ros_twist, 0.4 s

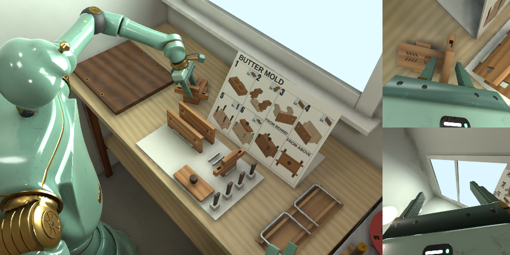R 551 -365 383, 53 59 61, 56 29 -77, 110. L 511 436 67, 32 -17 -93, -47 -88 0, 46. Base. Camera 324 -616 1079, 11 64 -76, 99 -17 1

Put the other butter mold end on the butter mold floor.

right_twist: {linear: {x: 0.000, y: 0.000, z: 0.000}, angular: {x: 0.00, y: 0.00, z: 0.00}}
right_gripper: {position: 0.110}
left_twist: {linear: {x: 0.007, y: -0.021, z: 0.108}, angular: {x: 0.00, y: 0.00, z: 0.04}}
left_gripper: {position: 0.046}
cmd_vel: {linear: {x: 0.000, y: 0.000}, angular: {z: 0.000}}
